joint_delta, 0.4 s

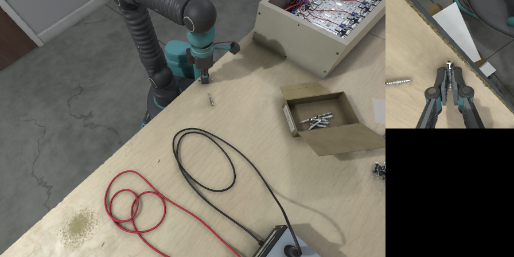R joints -62 -11 94 0 97 127, 215 298 15, 0 0 -100, -90 -43 0, 6. Torso joints 84. Camera 648 471 592, -38 -23 -90, -34 94 -10

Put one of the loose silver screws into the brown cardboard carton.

R492509479493511487494
